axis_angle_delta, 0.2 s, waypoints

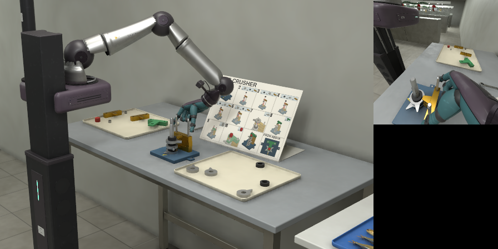R 375 -248 114, -53 2 -85, 4 100 0, 71, tips 15 -12 123, 15 105 124, 6 43 68, -10 40 60, -22 40 54. Base. Camera -1142 -1862 813, 66 69 -30, 72 -69 0

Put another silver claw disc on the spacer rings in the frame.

position: 0.0 0.0 5.5; rotation: 0.16 0.98 0.06 0.1; gripper: 7.2; thumb: 0.0 0.0 0.0; index: 0.0 0.2 -0.1; middle: 0.0 0.0 0.5; ring: 0.0 0.0 0.3; little: 0.0 0.0 0.2
base: 0.0 0.0 0.0
